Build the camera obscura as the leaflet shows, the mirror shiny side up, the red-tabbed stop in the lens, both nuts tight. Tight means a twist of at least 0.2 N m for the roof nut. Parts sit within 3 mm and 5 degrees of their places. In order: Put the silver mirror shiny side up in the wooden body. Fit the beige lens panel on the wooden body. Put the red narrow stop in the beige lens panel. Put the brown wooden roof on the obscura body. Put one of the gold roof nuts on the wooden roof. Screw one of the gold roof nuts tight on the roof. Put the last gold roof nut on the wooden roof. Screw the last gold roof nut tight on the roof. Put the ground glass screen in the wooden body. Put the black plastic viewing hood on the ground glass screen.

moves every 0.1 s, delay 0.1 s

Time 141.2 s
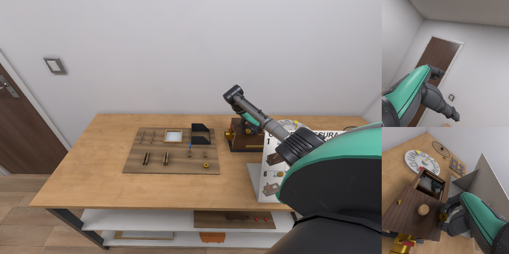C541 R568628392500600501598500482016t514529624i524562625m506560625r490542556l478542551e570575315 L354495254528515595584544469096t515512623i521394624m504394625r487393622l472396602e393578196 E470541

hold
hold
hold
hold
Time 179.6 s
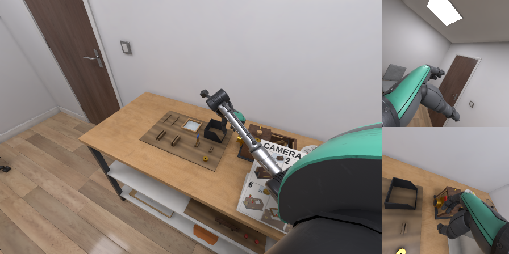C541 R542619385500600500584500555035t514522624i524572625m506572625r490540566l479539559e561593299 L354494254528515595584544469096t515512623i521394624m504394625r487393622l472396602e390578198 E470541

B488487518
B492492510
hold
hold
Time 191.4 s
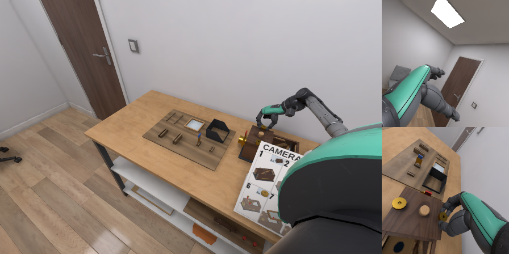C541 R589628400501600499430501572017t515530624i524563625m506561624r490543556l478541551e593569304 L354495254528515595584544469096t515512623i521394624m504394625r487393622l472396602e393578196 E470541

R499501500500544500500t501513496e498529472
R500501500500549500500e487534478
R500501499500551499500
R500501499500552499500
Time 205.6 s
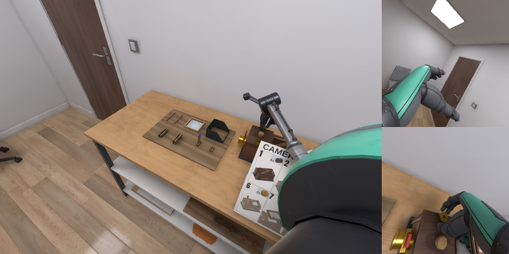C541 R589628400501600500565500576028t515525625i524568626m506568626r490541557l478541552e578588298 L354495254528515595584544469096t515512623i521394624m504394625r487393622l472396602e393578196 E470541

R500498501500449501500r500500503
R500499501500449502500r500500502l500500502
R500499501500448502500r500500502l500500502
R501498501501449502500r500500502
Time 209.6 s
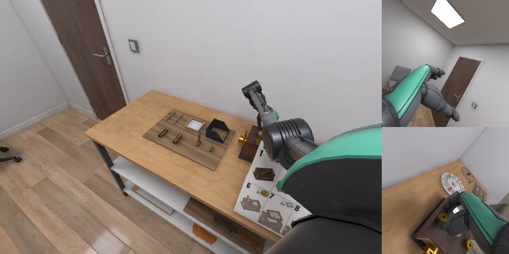C541 R590627400500600501597500474017t513529625i524561626m506561625r490542556l478542551e560571321 L354495254528515595584544469096t515512623i521394624m504394625r487393622l472396602e393578196 E470541

R500500501500500500500
hold
hold
hold
R500501500499494501500t504513497i499493498m500495498
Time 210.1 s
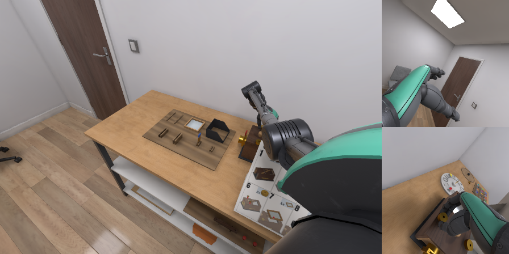C541 R590627400501600501597499474017t514529625i524561626m506561625r490543556l478542551e560571321 L354495254528515595584544469096t515512623i521394624m504394625r487393622l472396602e393578196 E470541

R500501500499486501500t501504499i500498499m500498499
R501501501499471501500t500499500i500501500m500501500
R501501501499456502500t499499500i500501500m500502500
R501501500499449501500t499499500i500502500m500503500
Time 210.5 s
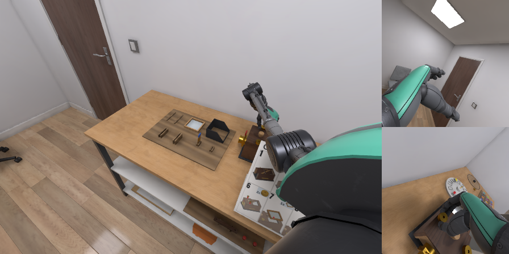C541 R590627400501600501600499505020t514527625i524563626m506561625r490543556l478542551e568582310 L354495254528515595584544469096t515512623i521394624m504394625r487393622l472396602e393578196 E470541

R501500500499448501500t499498500i500502500m500503500
R500500500499448501500t500496499i500507500m500506500r500499501l500499501
R500499500499448501500i500506500r500499502e538497471
R500499500499448501500t501499499i500504499r500498506l500499504
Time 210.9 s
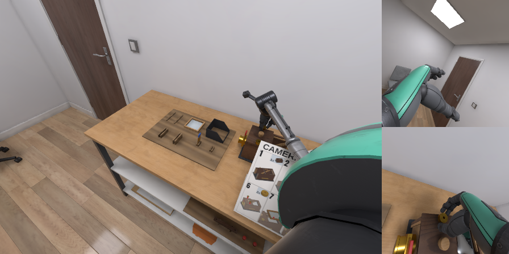C541 R589628400501600500575499566026t514524625i524565626m506565625r490543556l478541551e580586298 L354494254528515595584544469096t515512623i521394624m504394625r487393622l472396602e392578196 E470541

R500499500500448502500t501501500r500499504l500499504
R500500500500449502500l501499506
R500499501500451502500m501500500r500498503
R500499501500451502500t500501500i500499500r500498503l501499504
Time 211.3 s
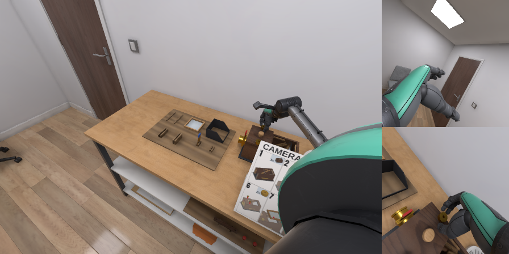C541 R589628400501600499508500600030t515524624i524569625m506569625r490541561l478540556e593581291 L354494254528515595584544469096t515512623i521394624m504394625r487393622l472396602e392578196 E470541

R500499501500451502500r500499503l500500502
R500499501500456502500r500500502
R499498500501462502500
R499499500500466501500r500501501
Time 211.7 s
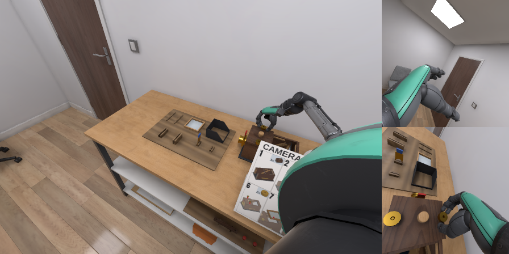C541 R589628400501600499442501582029t515524624i524568625m507569625r490539564l479539559e592573300 L354494254528515595584544469096t515512623i521394624m504394625r487393622l472396602e392578196 E470541

R499499500500477501500r500501501
hold
R501499499500498500500
R501499499
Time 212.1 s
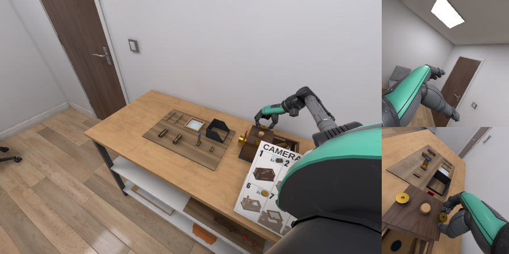C541 R589628400500600500418500558029t515524624i524568625m507569625r490540565l479539559e586567311 L354495254528515595584544469096t515512623i521394624m504394625r487393622l472396602e393578196 E470541

Rm500499500
R500500500500501500500t500504500i500497500m500495500
R500500500500502500500
R500499500500502500500t500504500i500496500m500495500
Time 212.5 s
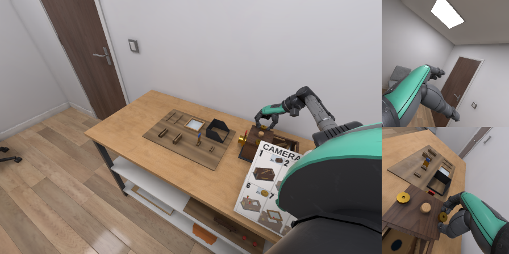C541 R589628400500600500418500558027t515525624i524568625m507567625r490540566l479539559e586567311 L354494254528515595584544469096t515512623i521394624m504394625r487393622l472396602e392578196 E470541

R500499499500502500500t500504500i500496500m500495500
R500499499500503500500t500499500m500495500
R500499500500503500500t501500500i500501500m500499500
R501500500500506500500t501506498i499499499m499497498
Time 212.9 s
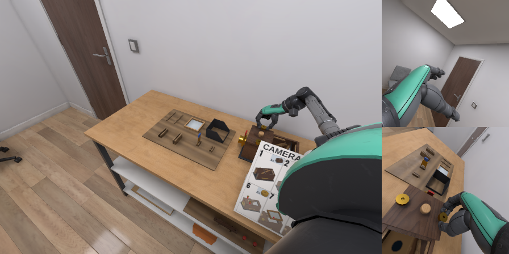C541 R589627400500600500420500560020t515528624i524564625m507562626r490540566l479539559e588568309 L354494254528515595584544469096t515512623i521394624m504394625r487393622l472396602e392578196 E470541

R501500500500511500500t501512497i499496499m499495497r500500497l500500498
R501500500500523499500t501515496i499494499m499493497l501500497
R501500500500537499500t501513497
R500500499501545500500i499493498r500500497l501501498e515517465
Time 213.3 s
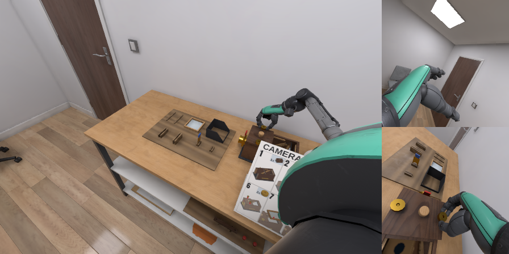C541 R590628400501600499434501575017t515530624i524564625m506561625r490540563l479539558e592572303 L354495254528515595584544469096t515512623i521394624m504394625r487393622l472396602e393578196 E470541

R500500499501547500500l500500498e505518473
R500500500500548500500r500500497l500500498
R500501500500550499500r500500497l500500498
R500501500500551499500
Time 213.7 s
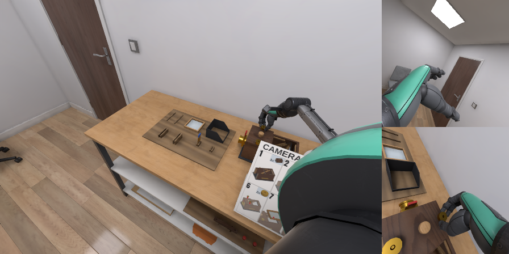C541 R589628400500600500497500600016t514530624i524563625m506561625r491540561l479540555e595579291 L354495254528515595584544469096t515512623i521394624m504394625r487393622l472396602e393578196 E470541

R500500500500551499500r499501497l500501498
R500501500500550499500
R500501500499550499500
R500501500499551499500t502513496r500501499l500501498
